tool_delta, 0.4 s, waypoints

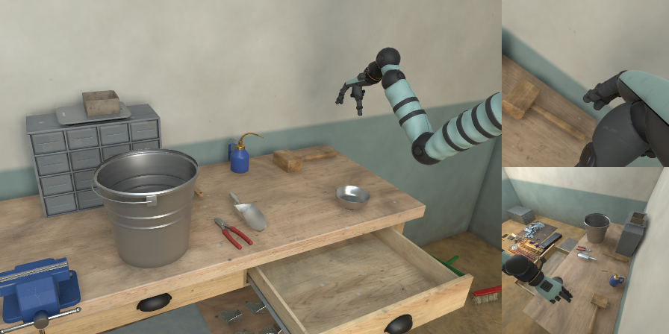R 382 455 1472, -5 100 6, -46 -8 89, 96, tips 15 -12 123, 26 105 124, 5 106 125, -11 40 66, -27 37 60. Base. Camera 1646, 2 44 90, 100 -4 0

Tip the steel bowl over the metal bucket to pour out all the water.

R523466552487502500500t500500500r500500500l500500501
